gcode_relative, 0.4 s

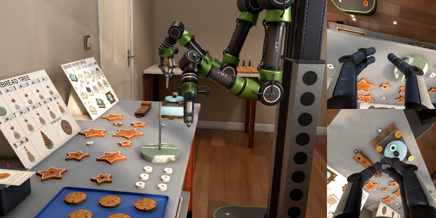R 508 -170 1052, -4 2 -100, -79 62 4, 0, tips 0 -7 145, 12 11 147, -12 5 146. L 404 325 942, 0 0 -100, 1 100 0, 27, tips 0 22 146, 12 -21 146, -12 -21 146. Base. Camera 445 1555 1302, 4 -97 -25, -100 -5 1

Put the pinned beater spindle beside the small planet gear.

T1 G91 G1 X-20.7 Y8.0 Z-13.7 A0.2 B0.4 C-0.2 S0.0
T2 G91 G1 X0.0 Y0.0 Z0.0 A0.0 B0.0 C0.0 S27.0
